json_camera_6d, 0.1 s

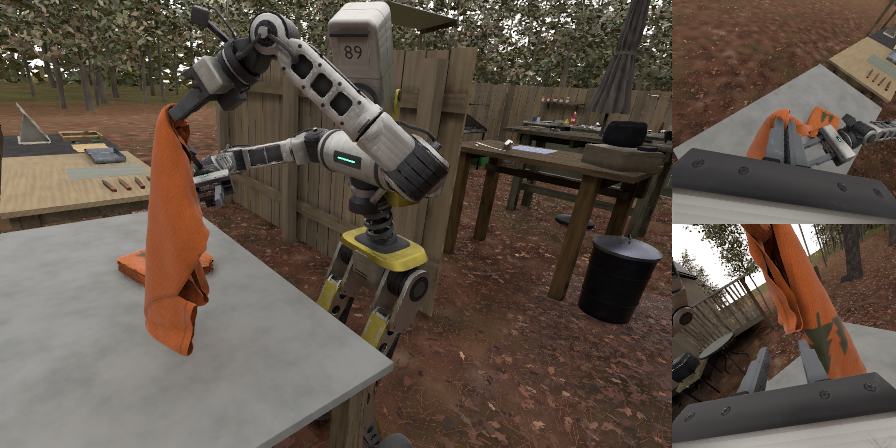R -277 -42 788, 26 48 -84, -95 27 -15, 40. L -264 -189 624, -83 43 35, 22 -33 92, 4. Base. Camera 1347, 6 -93 -35
{"right": {"position": [-0.277, -0.042, 0.788], "rotation": [-0.151, -0.838, -0.524, -0.953, 0.265, -0.149], "gripper": 0.040}, "left": {"position": [-0.264, -0.189, 0.624], "rotation": [-0.515, -0.838, -0.181, 0.218, -0.332, 0.918], "gripper": 0.004}, "base": [0.000, 0.000, 0.000]}

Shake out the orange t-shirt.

{"right": {"position": [-0.270, -0.031, 0.770], "rotation": [-0.161, -0.837, -0.523, -0.952, 0.270, -0.140], "gripper": 0.040}, "left": {"position": [-0.264, -0.189, 0.624], "rotation": [-0.514, -0.838, -0.182, 0.218, -0.332, 0.918], "gripper": 0.005}, "base": [0.000, 0.000, 0.000]}
